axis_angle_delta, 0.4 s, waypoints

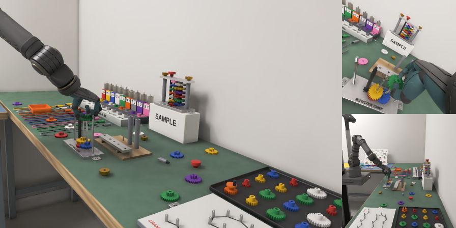R 476 -193 109, 10 24 -97, 98 -20 5, 6, tips 15 25 90, 15 51 92, 5 37 57. Base. Camera 125 -1029 333, 61 76 -22, 78 -62 7

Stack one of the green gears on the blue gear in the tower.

position: 0.0 0.0 -4.6; rotation: 0.00 0.83 0.56 0.1; gripper: 0.2; thumb: 0.0 0.3 -0.1; index: 0.0 -0.4 -0.1; middle: 0.0 0.0 0.0
